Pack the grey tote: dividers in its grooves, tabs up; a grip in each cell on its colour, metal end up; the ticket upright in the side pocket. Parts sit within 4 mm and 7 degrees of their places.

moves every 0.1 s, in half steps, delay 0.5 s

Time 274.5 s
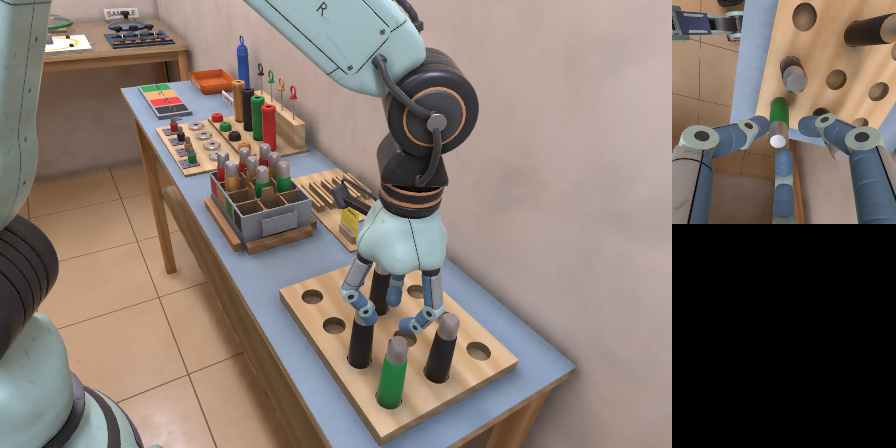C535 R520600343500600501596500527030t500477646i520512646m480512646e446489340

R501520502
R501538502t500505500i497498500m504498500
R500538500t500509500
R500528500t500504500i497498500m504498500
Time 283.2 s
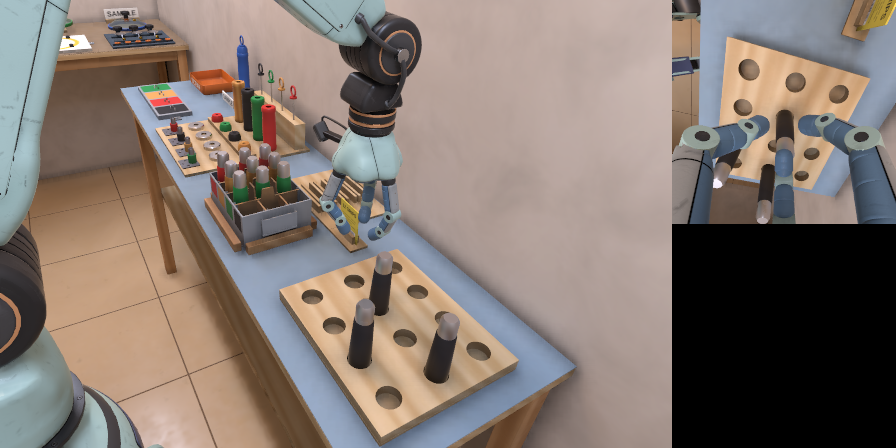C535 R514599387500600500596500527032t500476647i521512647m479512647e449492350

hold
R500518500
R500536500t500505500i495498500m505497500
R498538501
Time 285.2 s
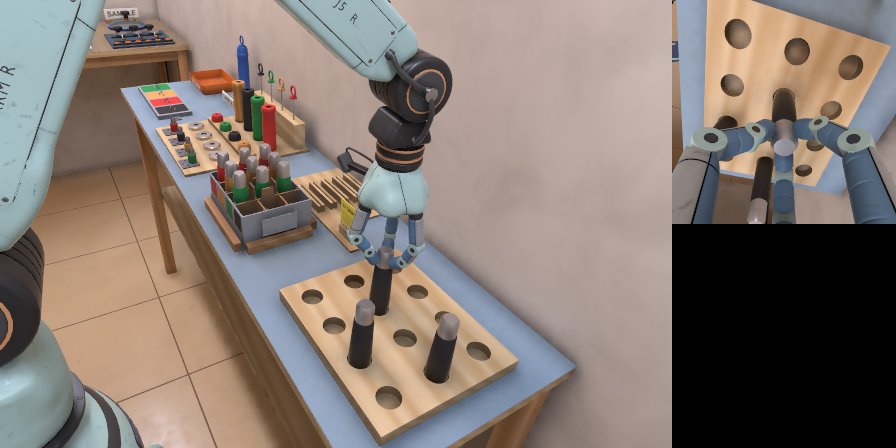C535 R521605380500600500596500527018t500483646i515509646m485508646e454494351

R446472592
R446472592
R445472590
R445474590
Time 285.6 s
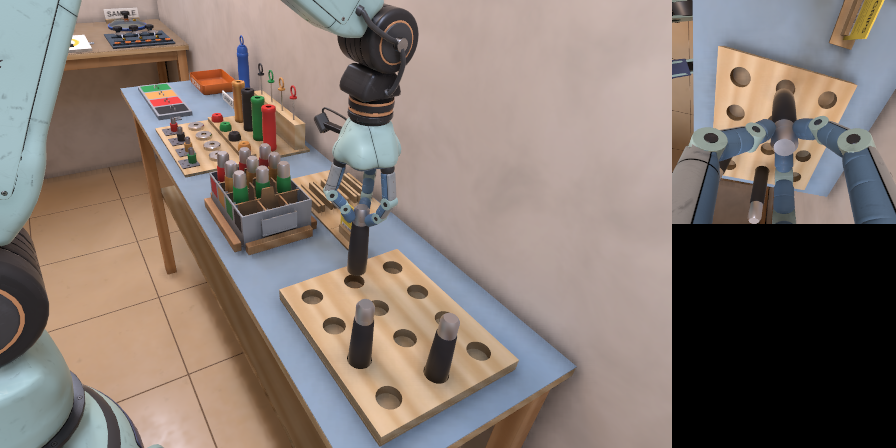C535 R511597396501600499596500527018t500483646i515509646m485509646e448492352

R447476589
R451478583
R463488562
R477498538
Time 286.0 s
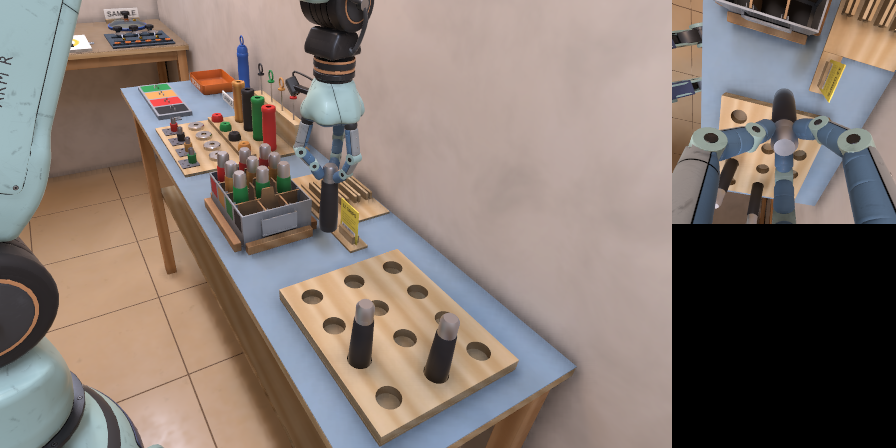C535 R499590416501600499596499527018t500483646i515509646m485509646e445493357

R489502517
hold
hold
hold
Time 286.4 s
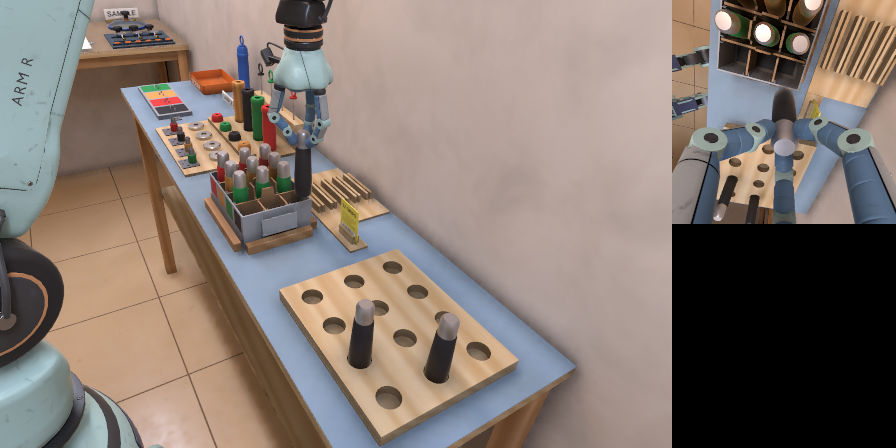C535 R487585435501600499596499527018t500483646i515509646m485509646e444496364

hold
R500522500
R500550500
R500576500
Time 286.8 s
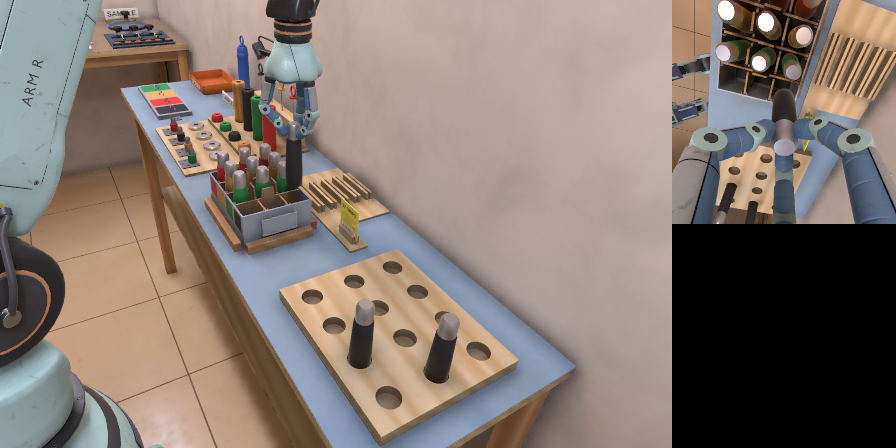C535 R484585440500600500596500527018t500483646i515509646m485509646e444497366

R500586500
R499580498
R499562498
R500538500
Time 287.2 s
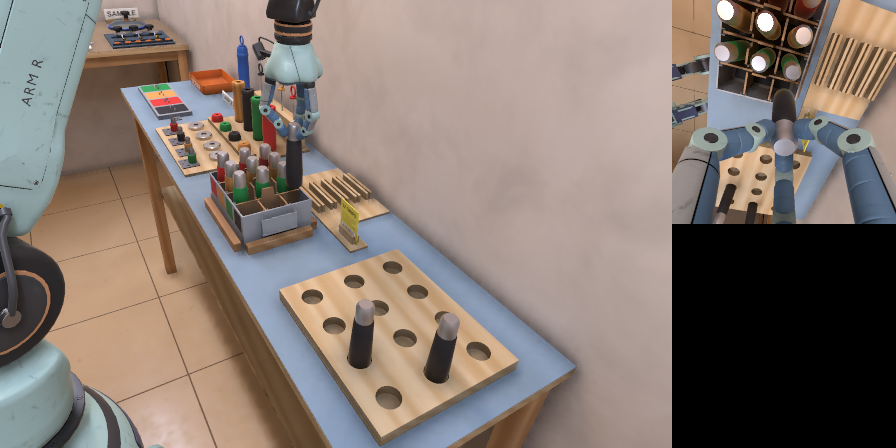C535 R484586440500600500596500527018t500483646i515509646m485509646e444497367

R500522500t500513494i482490490m517491490
Rt500504498i494496497m506497497
Rt500499500i501500500m499500500
Rt500497500i503502500m498501500
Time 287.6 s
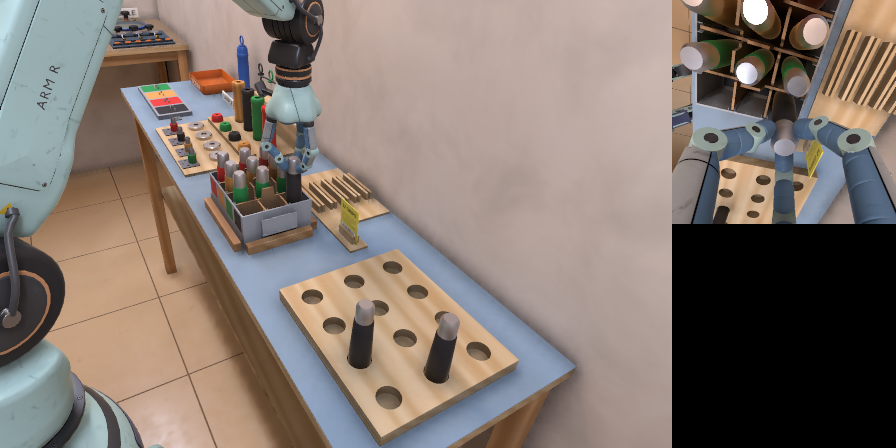C535 R484604440500600500596500527018t500483646i515509646m485509646e447501372

Rt500496500i503502500m497502500
hold
Rt500499500i502501500m498502500
Rt500499500m498501500
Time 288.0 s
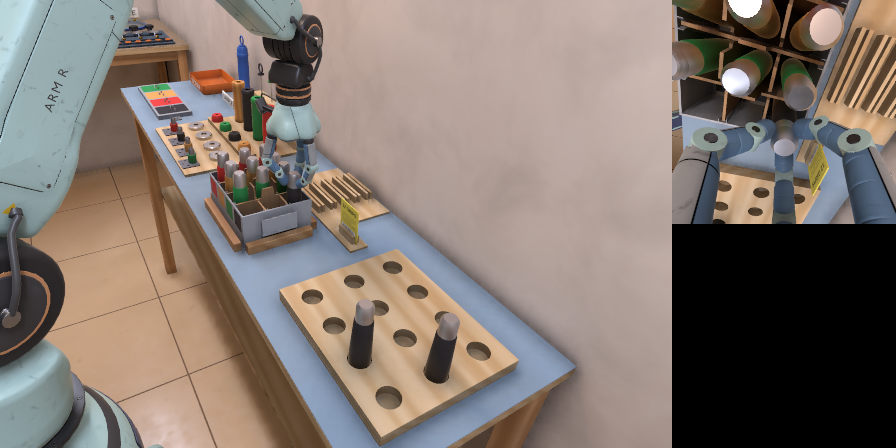C535 R484609440500600500596500527019t500483646i515509646m485509646e448502374

Rt500499500
Rt500498500i501501500
hold
hold
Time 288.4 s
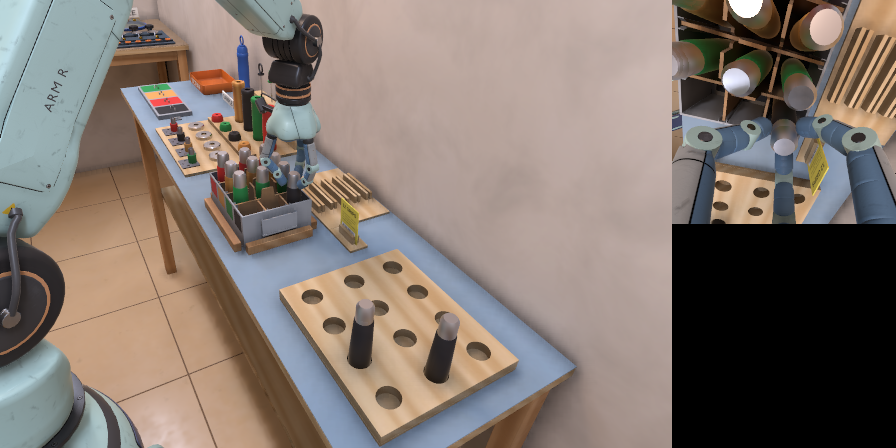C535 R484609440500600500596500527027t500478646i519511646m482511646e448502374

Rm499500500
R500498500t500499500m500500501
R500484500t500503499i496497498m504498498
R501468496t500499500i501500500m500501500
R509452471t500502500i497498499m504498499
R518444445t500499501i502501501m498501501
R526456418
R531474408
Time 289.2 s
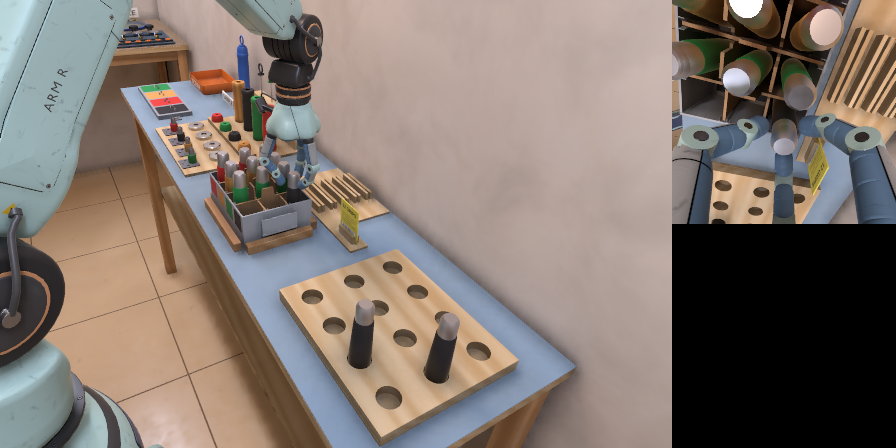C535 R484609440500600500596500527031t500476646i520512646m480511647e448502373

R533486403
R533494401
R533500397
R532504399
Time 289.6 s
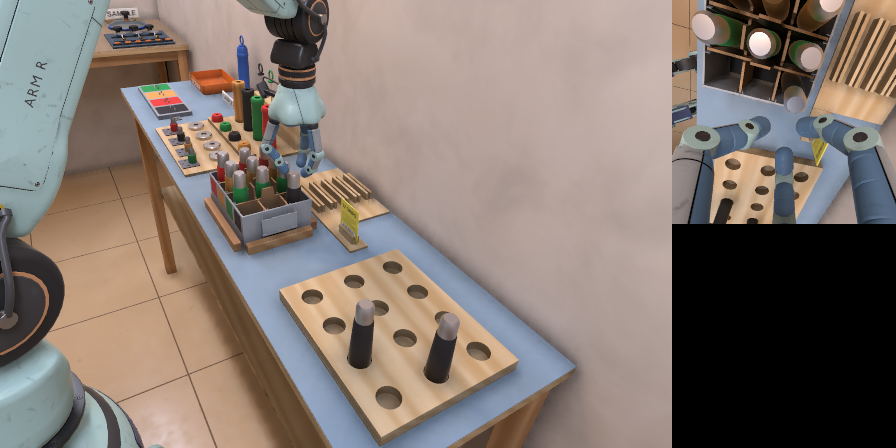C535 R486599432500600501596500527028t500477646i519511646m482511646e446498367

R534506399
R533506403
R534506401
R534504399
